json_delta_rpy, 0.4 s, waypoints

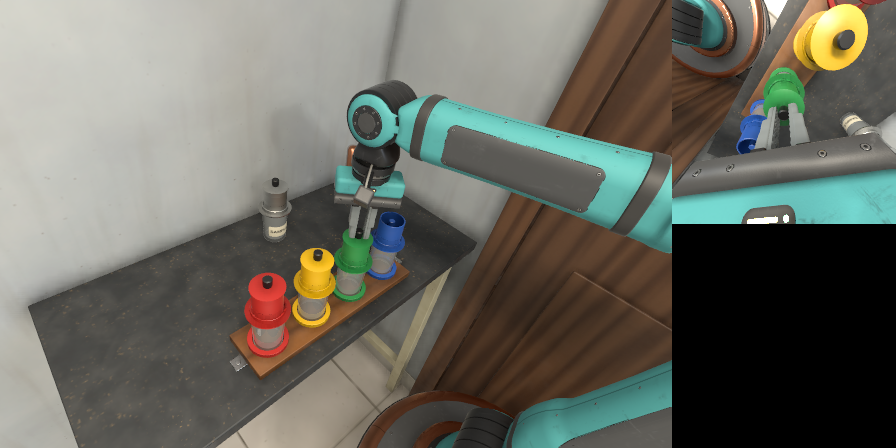R 427 147 178, 0 0 -100, 50 86 0, 14. Camera 32 492 613, 62 -46 -63, -51 -85 12

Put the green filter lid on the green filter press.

{"arm": {"position": {"x": 1.0, "y": 0.2, "z": 0.0}, "rotation": {"roll": -0.1, "pitch": 0.0, "yaw": 0.0}, "grip": 0.29}}
